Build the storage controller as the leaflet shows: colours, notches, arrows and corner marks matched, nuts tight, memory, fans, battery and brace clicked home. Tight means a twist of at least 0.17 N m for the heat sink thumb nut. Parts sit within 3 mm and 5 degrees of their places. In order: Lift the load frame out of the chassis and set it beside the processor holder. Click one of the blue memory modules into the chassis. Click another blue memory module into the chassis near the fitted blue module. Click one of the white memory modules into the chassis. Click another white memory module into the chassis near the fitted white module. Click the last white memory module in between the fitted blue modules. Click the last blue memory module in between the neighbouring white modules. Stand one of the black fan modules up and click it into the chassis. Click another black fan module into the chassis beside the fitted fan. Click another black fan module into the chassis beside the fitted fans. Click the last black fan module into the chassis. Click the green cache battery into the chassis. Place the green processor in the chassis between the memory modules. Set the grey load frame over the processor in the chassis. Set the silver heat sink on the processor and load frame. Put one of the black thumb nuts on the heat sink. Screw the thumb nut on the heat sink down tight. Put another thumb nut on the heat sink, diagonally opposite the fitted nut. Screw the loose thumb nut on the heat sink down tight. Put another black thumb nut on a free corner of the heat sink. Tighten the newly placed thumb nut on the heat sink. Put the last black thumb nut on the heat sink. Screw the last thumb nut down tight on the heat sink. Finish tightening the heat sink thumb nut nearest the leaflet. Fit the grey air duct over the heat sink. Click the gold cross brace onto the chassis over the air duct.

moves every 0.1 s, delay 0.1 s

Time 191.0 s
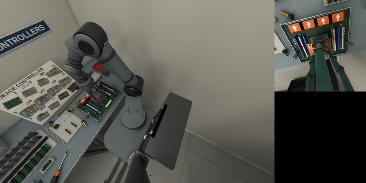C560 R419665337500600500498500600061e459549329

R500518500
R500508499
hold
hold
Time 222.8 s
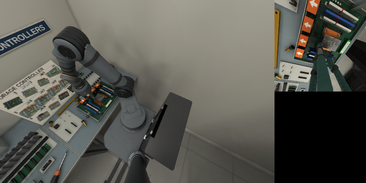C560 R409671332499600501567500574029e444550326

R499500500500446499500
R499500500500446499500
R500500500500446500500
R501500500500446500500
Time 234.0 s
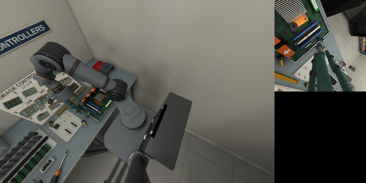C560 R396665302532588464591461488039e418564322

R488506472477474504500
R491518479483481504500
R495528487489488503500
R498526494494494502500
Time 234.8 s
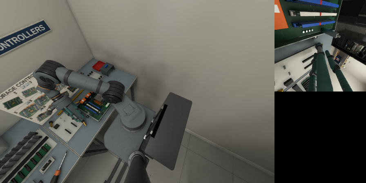C560 R392677293542578453591468528039e404581321

hold
hold
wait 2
R503505497
R507510494500501501500
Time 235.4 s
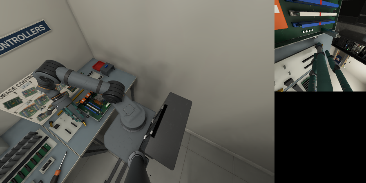C560 R392678292542578453591468528039e404581321

R508511493501501501500e504502498
R507510494
R504507497
R501502499500500501480
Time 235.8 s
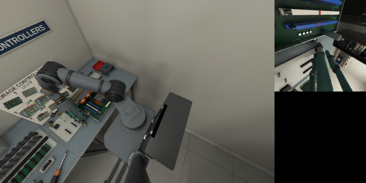C560 R395682290541579453591469527039e405581320

R500500500
R500500500
R500501500
hold
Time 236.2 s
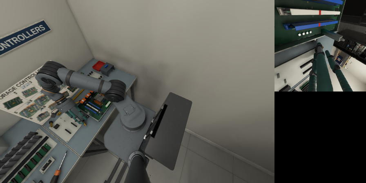C560 R395683290540579453591469527039e406581320

hold
hold
hold
hold
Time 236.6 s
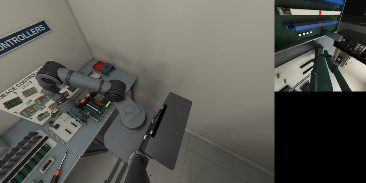C560 R395683290540579453591469527026e406581320

hold
R500500500500500500492
hold
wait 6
R500494500
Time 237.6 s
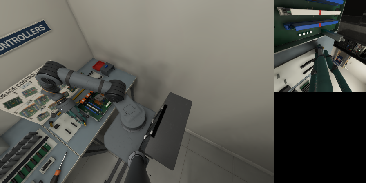C560 R395683290540579453591469527026e406581320

R500486500
R501475501499499500500
R503466502498497501500
R504461506496493505500
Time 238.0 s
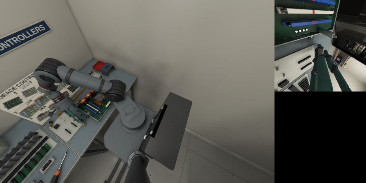C560 R396672290540579453591471528026e410574320

R507461511494489508500
R511467517490483512500
R514476522487476516500
R516486525486473519500
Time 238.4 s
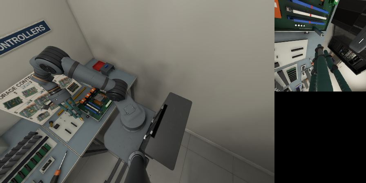C560 R400658297536580452584494554026e420564325

R517493526486473520500
R516498526487472520500
R516500526487471521500
R516501526488472521500
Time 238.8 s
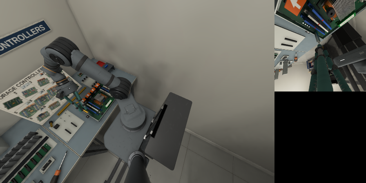C560 R406656307532581451556526579026e427561331

R516500527488472522500
R516499527489471522500
R517500526489471522500
R516501526490471521500
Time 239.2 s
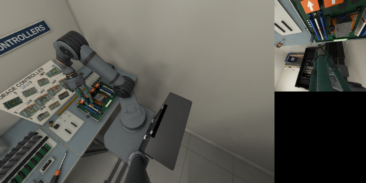C560 R414656319527582449506551586026e436559338

R516500526490471522500
R516500526491471522500
R517500527491472522500
R516500526491472522500
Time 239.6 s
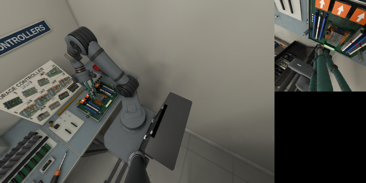C560 R421656330522583448453556568026e444558345

R516501527492471523500e521504516
R516504526493471523500
R516508524493473522500
R511520518496480516500
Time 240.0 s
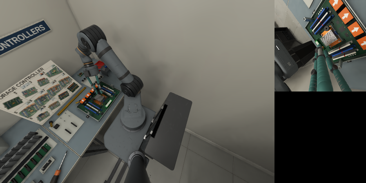C560 R429658343516582446411535528026e453561355

R505530511498488510500
R502526504499494504500
R501517502
R500508501
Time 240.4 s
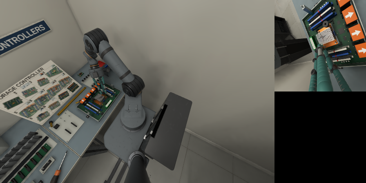C560 R431668346515582445405528516026e453566359

hold
hold
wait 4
R500501500
R500503501
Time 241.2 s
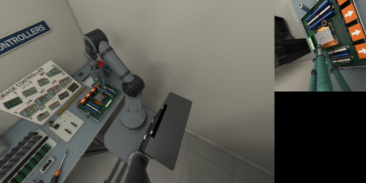C560 R431669346515583446405528516026e452567359

R500504500
R499504499
R499503499
R500502499
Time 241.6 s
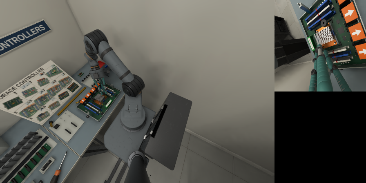C560 R431671346515583446405528516026e451568360

R500502500
R500503501
hold
hold
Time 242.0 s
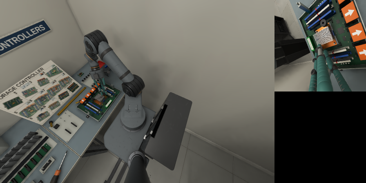C560 R431672346515583446405528516026e451568360

hold
R500500500500500501513
hold
R501500500500500500500
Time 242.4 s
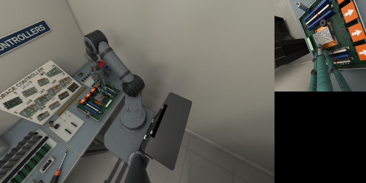C560 R431672346514583446405527516032e451568360

hold
R500500499501500500500
R500500499505500501500
R501500498510500503500
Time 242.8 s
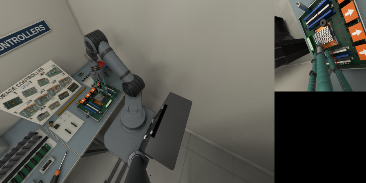C560 R431672346514584447405527517039e451568360

R502499496518500505500
R502499495524500506500
R503500495526500506500
R502500496526500506500
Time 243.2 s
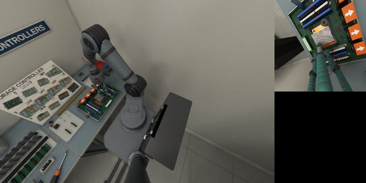C560 R431672344507596474404513523039e457557348

R501500497521500505500
R500500498514500504500
R499500500507500502500
hold
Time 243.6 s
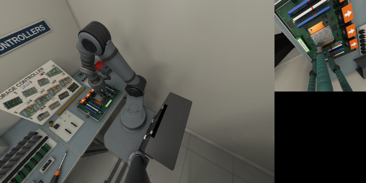C560 R432672343500600501403499524039e463549333

hold
hold
hold
R499499499499500500490
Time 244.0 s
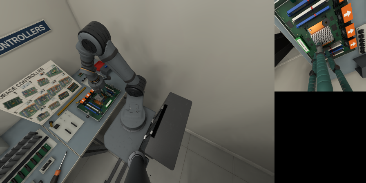C560 R432672343500600501403499524039e463549333

R498499499499504500473
R499500499499522500500
R500500500500541500500
R500500500500550500500e504502500
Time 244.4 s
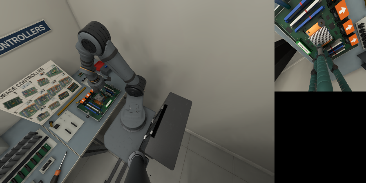C560 R431672343500600500411500546023e463549333

R500500500500551500500
R500500500500552500500
R500500500500551500500
R500499500500552500500
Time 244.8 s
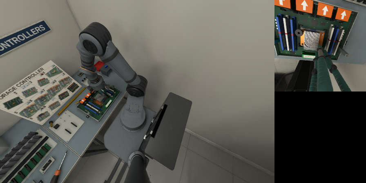C560 R432672343499600500479500598020e464550333

R500499500500552500500
R500499500500552500500
R500499500500551500500
R500499500500551500500e502502500
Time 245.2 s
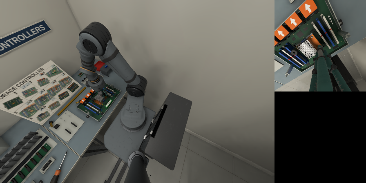C560 R431672343499600500547501588020e464549333

R500499500500551500500
R501499500500552500500
R500499500500551499500
R500499500500551499500
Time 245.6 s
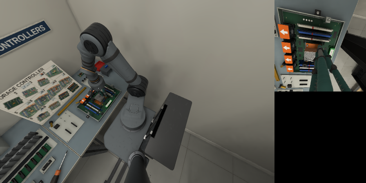C560 R431672343499600500596501529020e465550333

R500499500500552500500
R500499500500552500500e505501499
R500499499500551500500
R500499499500550500500
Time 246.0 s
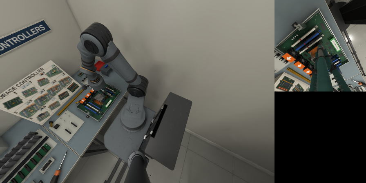C560 R431671343499600500583501445019e465550333

R500499499500551499500
R500499499500552499500
R500499499500548500500
R500499499500529500500
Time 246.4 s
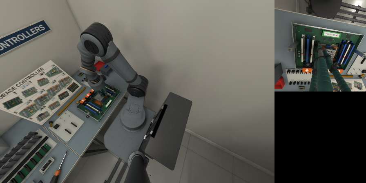C560 R431672343499600500530500405019e465550333

R500499499500510500500
hold
R500499499500500500500
hold
R500499499500496500510
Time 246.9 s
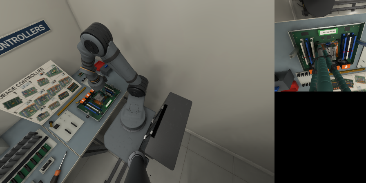C560 R431672343499600500513500401019e465550332

R500499499500477500500
R500499499500457500500
R500500500500449500500
R500500501500447500500
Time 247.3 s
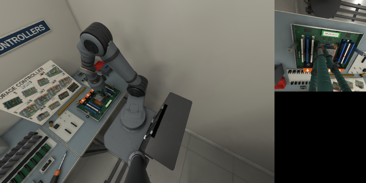C560 R431671343499600500544501410030e465549333

R500500501500447500500
R500500500500447500500
R500500500500448500500e502502500
R500500500500447500500
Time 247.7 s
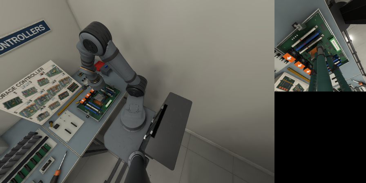C560 R431671343499600500598501480030e465549333

R501500500499447500500
R500500500499448500500
R499500500500448500500
R500500500500448500500
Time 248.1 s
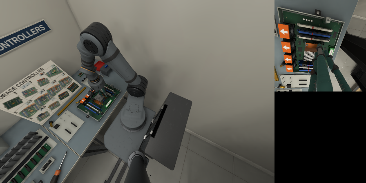C560 R431671343499600500587501549030e465550333

R500500500500447500500
R500500500500447500500
R500500500500448500500
R500500500500447500500
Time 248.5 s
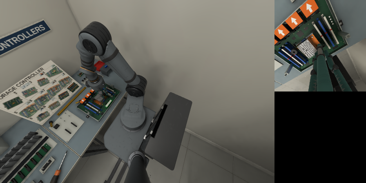C560 R431671343499600500516500599030e464549333

R500500500500447500500
R500500500500447500500
R500500500500447500500
R500500500500447500500e502503500
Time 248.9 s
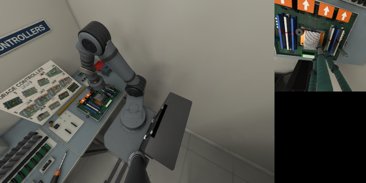C560 R431671343499600500440499580030e463549333

R500500500500447500500
R501500500500447500500
R500500500500447500500
R499500500500455500482
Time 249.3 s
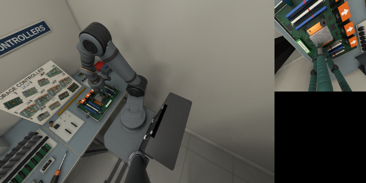C560 R431672343499600500402499522030e464550333

R500500500500492500500
R501500500500532500500
R500500500500550500500
R500500500500553500500
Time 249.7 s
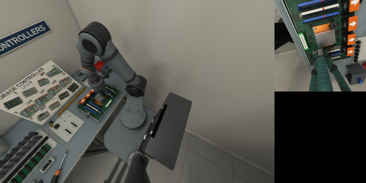C560 R431672343499600500402499518021e463549333

R500500500500554500500
R500500500500553500500e502503500
R500500500500553500500
R501500500500553500500
